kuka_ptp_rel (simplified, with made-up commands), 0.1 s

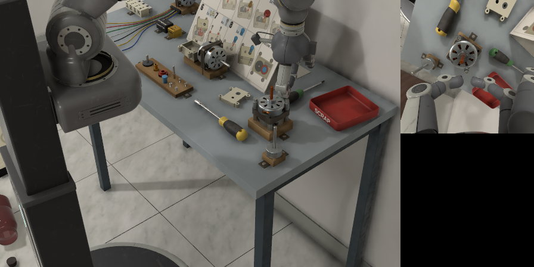R joints 24 41 21 108 -35 41 -37, 575 -58 134, 0 0 -100, 77 64 0, 14, tips 0 -20 158, 30 123 158, 0 17 160, -30 123 158. Torso joints 857. Camera -217 -1133 1046, 34 70 -62, 88 -47 -4

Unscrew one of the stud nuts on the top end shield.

PTP_REL {A1 -0.30, A2 0.59, A3 -0.38, A4 -0.08, A5 -0.04, A6 -0.64, A7 0.61}
GRIP(14.1)
